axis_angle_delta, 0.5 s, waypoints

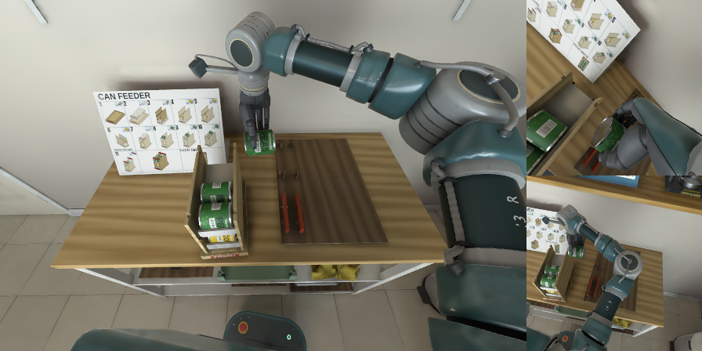R 513 104 1100, -42 -17 -89, 85 27 -46, 57, tips 16 9 125, 21 81 125, 4 80 125, -12 79 122, -27 76 109. Base. Head 9 52. Camera 129 11 1450, 61 10 -79, 16 -99 0

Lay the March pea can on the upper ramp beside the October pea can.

position: -1.4 11.4 0.4; rotation: 0.23 0.42 -0.88 4.2; gripper: 4.2; thumb: -0.1 4.0 -1.0; index: -0.1 -2.2 -0.4; middle: 0.0 -1.4 -0.3; ring: 0.0 -0.6 -0.1; little: 0.0 0.0 0.0
base: 0.0 0.0 0.0
